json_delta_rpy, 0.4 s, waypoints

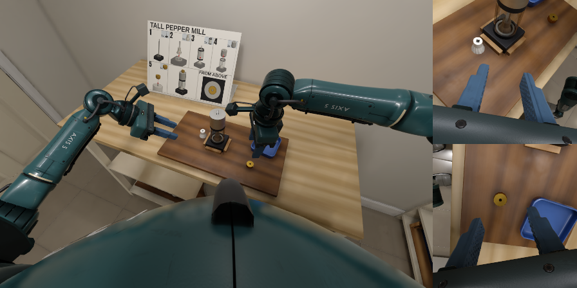R 439 -88 131, 7 5 -100, 99 10 7, 54. L 486 168 128, 20 -74 -64, -97 -26 0, 40. Base. Head 4 52. Camera 104 5 562, 61 4 -79, 6 -100 0

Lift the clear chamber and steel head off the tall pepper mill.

{"right": {"position": {"x": 26.3, "y": 30.9, "z": 75.2}, "rotation": {"roll": 8.8, "pitch": -0.9, "yaw": -37.2}, "grip": 0.62}, "left": {"position": {"x": 0.4, "y": 0.2, "z": -0.4}}, "base": {"forward": 0.1, "left": 0.5, "turn_left": 0.0}}
